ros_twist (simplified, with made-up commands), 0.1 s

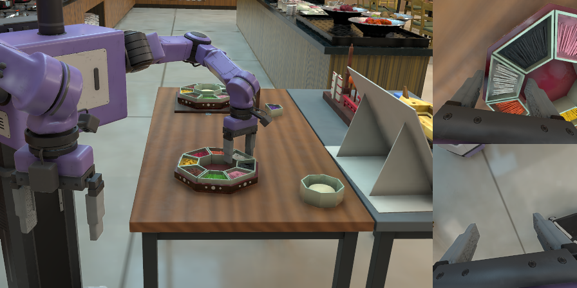R 550 -350 1028, 0 0 -100, 87 50 0, 94. L 355 389 844, -1 0 -100, -22 -98 0, 73. Base. Camera 1093 -700 1413, -56 74 -38, 79 61 3

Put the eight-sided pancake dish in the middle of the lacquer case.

right_twist: {linear: {x: 0.000, y: 0.000, z: 0.000}, angular: {x: 0.00, y: 0.00, z: 0.00}}
right_gripper: {position: 0.094}
left_twist: {linear: {x: 0.036, y: -0.007, z: 0.078}, angular: {x: 0.00, y: 0.00, z: 0.00}}
left_gripper: {position: 0.073}
cmd_vel: {linear: {x: 0.000, y: 0.000}, angular: {z: 0.00}}
